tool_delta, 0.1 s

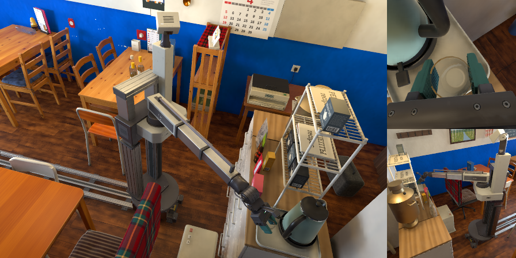R 454 1056 523, 60 64 -47, -62 0 -79, 46. Base. Camera 2169, 6 67 74, 100 -9 0

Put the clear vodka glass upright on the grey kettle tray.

R510500510500500500497 B500500500
